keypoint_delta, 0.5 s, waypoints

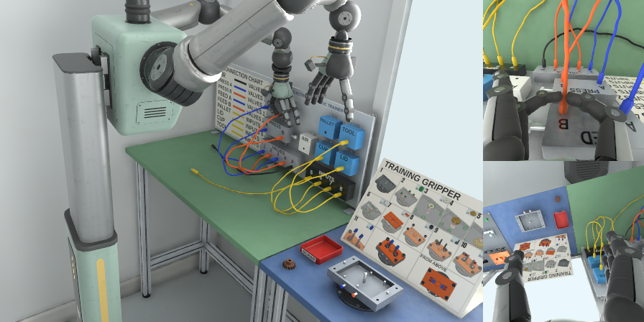R 263 370 1164, 0 100 0, -48 0 88, 126, tips 0 -75 145, 23 74 147, 0 74 147, -23 74 147. L 182 584 1674, 5 100 4, -59 -1 81, 3, tips 0 12 128, 23 -89 140, 0 -9 131, -23 -84 142. Base. Camera 1707, 3 42 91, 100 -6 0

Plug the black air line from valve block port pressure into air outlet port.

R501500500t500500500i500500500m500500500 L487466490488500515511500486t500508501i500491493m500490499r500482487 B500500500
